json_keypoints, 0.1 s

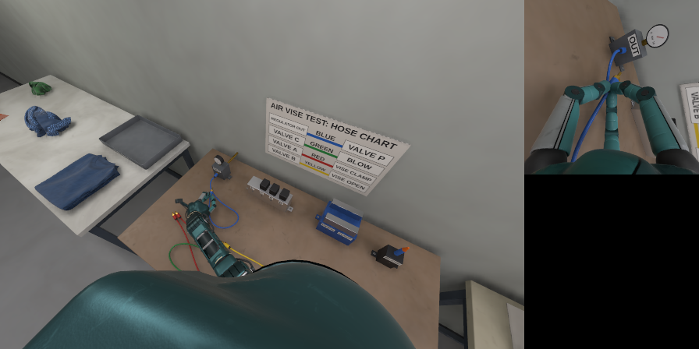R 361 489 63, 85 31 -42, 49 -74 45, 3, tips 0 -11 153, 6 3 151, -11 6 152. Base. Camera 94 38 846, 52 30 -80, 51 -86 0
{"arm": {"points": [258.6, 451.5, 112.9, 355.2, 497.8, 57.7, 366.8, 480.4, 68.3], "thumb": [0.0, -10.6, 152.8], "index": [5.7, 3.3, 150.8], "middle": [-11.2, 6.5, 152.4]}, "base": [0.0, 0.0, 0.000]}

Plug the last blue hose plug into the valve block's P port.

{"arm": {"points": [265.3, 437.8, 117.1, 368.6, 461.6, 60.1, 375.5, 445.1, 69.1], "thumb": [0.0, -5.8, 150.8], "index": [4.7, 2.6, 150.4], "middle": [-6.9, 3.6, 150.2]}, "base": [-0.2, 0.0, 0.000]}
